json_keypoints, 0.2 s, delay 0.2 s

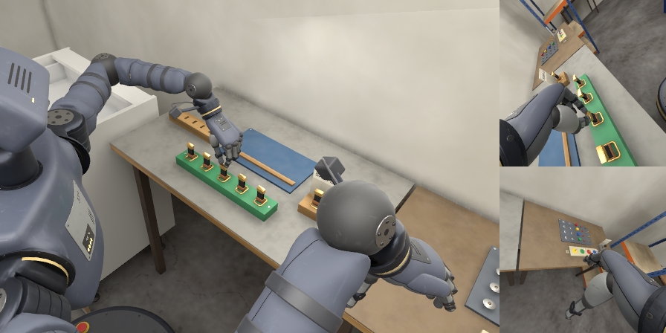R 578 -321 334, 0 0 -100, 100 0 0, 96, tips 15 -12 123, 21 106 124, 4 106 125, -13 107 122, -28 104 102. L 447 268 95, 0 0 -100, -59 80 0, 0, tips 15 -36 124, 16 -58 126, 7 -43 74, -10 -40 66, -21 -39 60. Base. Camera 313 -547 802, 19 73 -66, 97 -22 3
{"right": {"points": [578.4, -321.0, 453.6, 520.5, -321.0, 333.6, 636.4, -321.0, 333.7], "thumb": [14.9, -12.0, 123.1], "index": [21.1, 105.7, 124.2], "middle": [3.9, 106.3, 125.3], "ring": [-12.5, 106.7, 121.6], "little": [-28.2, 104.4, 102.2]}, "left": {"points": [447.1, 267.6, 214.7, 441.4, 275.7, 94.7, 453.3, 259.6, 94.7], "thumb": [14.9, -36.4, 124.5], "index": [15.8, -57.7, 125.7], "middle": [6.6, -43.3, 73.9], "ring": [-9.6, -40.0, 65.9], "little": [-21.5, -38.8, 59.7]}, "base": [0.0, 0.0, 0.000]}

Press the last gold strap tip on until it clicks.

{"right": {"points": [578.9, -320.7, 453.2, 520.9, -320.7, 333.2, 636.9, -320.7, 333.2]}, "left": {"points": [447.6, 267.8, 217.2, 439.4, 278.8, 97.2, 455.4, 257.0, 97.1], "thumb": [14.9, -31.9, 123.5], "index": [14.8, -63.7, 125.7], "middle": [6.5, -43.3, 74.0], "little": [-21.3, -38.8, 59.8]}}
